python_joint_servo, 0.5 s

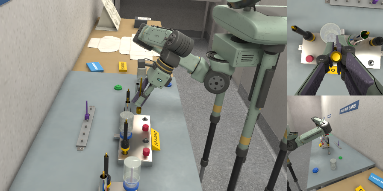R joints 29 112 -64 117 93 -108 -81, 632 199 190, 47 -9 -88, -17 -99 1, 4. Torso joints 599. Base. Camera 883 1099 715, -25 -85 -47, -97 24 7
arm.servo_j([0.501, 1.951, -1.108, 2.044, 1.629, -1.889, -1.417])
arm.gripper.move(0.004)
torso.move(0.599)
base.move(0.000, 0.000, 0.000)

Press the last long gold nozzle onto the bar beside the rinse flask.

arm.servo_j([0.429, 1.895, -1.271, 2.186, 1.561, -1.830, -1.168])
arm.gripper.move(0.000)
